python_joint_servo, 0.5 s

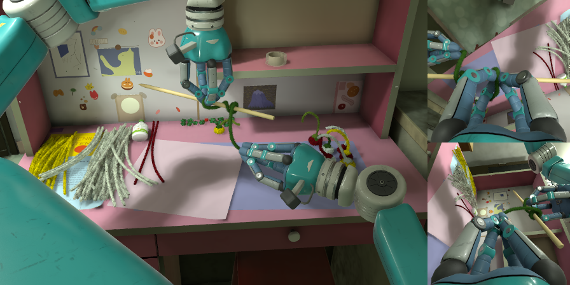R joints 58 31 -35 90 133 -54 -14, 470 26 198, -21 98 3, 76 14 63, 0, tips 0 -4 123, 5 0 127, 0 10 129, -6 0 128. L joints 118 48 -75 83 -64 103 -149, 473 121 273, -1 0 -100, -84 54 1, 1, tips 0 5 120, 9 0 120, 0 -9 120, -11 0 121. Torso joints 277. Camera -1 -329 582, 63 58 -52, 67 -74 -2
right.servo_j([1.016, 0.542, -0.606, 1.574, 2.313, -0.946, -0.242])
right.gripper.move(0.000)
right.move_thumb(0.000, -0.004, 0.123)
right.move_index(0.005, 0.000, 0.127)
right.move_middle(0.000, 0.010, 0.129)
right.move_ring(-0.006, 0.000, 0.128)
left.servo_j([2.065, 0.836, -1.304, 1.454, -1.110, 1.790, -2.593])
left.gripper.move(0.001)
left.move_thumb(0.000, 0.005, 0.120)
left.move_index(0.009, 0.000, 0.120)
left.move_middle(0.000, -0.009, 0.120)
left.move_ring(-0.011, 0.000, 0.121)
torso.move(0.277)

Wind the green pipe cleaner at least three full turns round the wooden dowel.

right.servo_j([1.208, 0.446, -0.592, 1.212, 2.404, -1.181, -0.340])
right.move_thumb(0.000, 0.013, 0.112)
right.move_index(-0.028, 0.000, 0.107)
right.move_middle(0.000, -0.028, 0.106)
right.move_ring(0.028, 0.000, 0.106)
left.servo_j([2.038, 0.882, -1.287, 1.655, -1.093, 1.725, -2.455])
left.gripper.move(0.000)
left.move_thumb(0.000, -0.015, 0.105)
left.move_index(-0.018, 0.000, 0.098)
left.move_middle(0.000, 0.018, 0.097)
left.move_ring(0.017, 0.000, 0.098)
